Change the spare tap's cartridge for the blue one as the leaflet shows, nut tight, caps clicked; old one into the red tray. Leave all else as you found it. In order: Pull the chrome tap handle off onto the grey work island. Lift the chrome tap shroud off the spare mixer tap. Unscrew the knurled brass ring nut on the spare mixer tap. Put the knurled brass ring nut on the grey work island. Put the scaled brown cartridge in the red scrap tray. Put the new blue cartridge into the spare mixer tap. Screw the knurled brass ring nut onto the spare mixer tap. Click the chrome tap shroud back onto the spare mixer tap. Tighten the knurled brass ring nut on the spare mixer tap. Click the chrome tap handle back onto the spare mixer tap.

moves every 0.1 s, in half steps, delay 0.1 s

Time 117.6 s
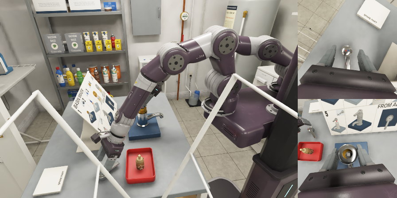C531 R486619442437576483474500597054e585545442 L449647366454585474450500587064e519543388

hold
R504498500
R504502500 L502502499
R503508501 L499512498500502500500
R503510501500496500500 L495526499
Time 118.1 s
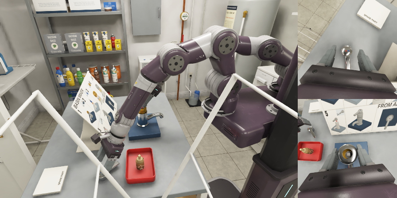C531 R487620442437576483474500597054e585545442 L449648366454585474450500587064e520544388

R503508501500492500500 L491540496500504500500
R503508501498488501500 L491542496
R503508498498482501500 L493534495
R503508498500480500500 L495522496
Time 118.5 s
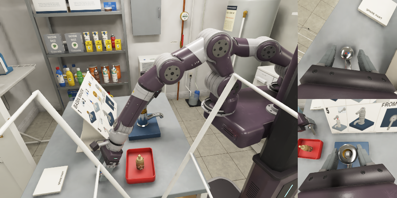C531 R486622443438575478467500594054e584548443 L447657365454585475452501588064e517552387

R506510499500480500500 L499512498
R504508500501480502500 L500506500501500502460
R503504498500486500500 L502502499501500502460
R503502498500492500500 L503498498500500500460
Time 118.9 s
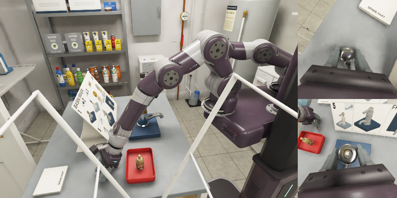C531 R487625442442576469453500588054e583554446 L446660365453585475452500588041e516556387

L503498498500500500490
L502498499500500500490
R504498500 L502498499500500500490
hold
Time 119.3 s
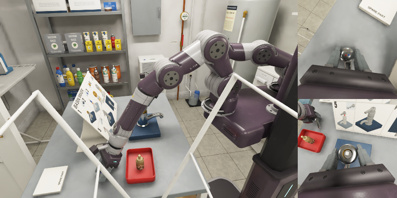C531 R487625442443576468451500587054e583555447 L446660364454585475452500588041e516556387

hold
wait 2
R502506499 L503484501
R502514499 L505468504500502500500
R504516500 L513446522500506500500
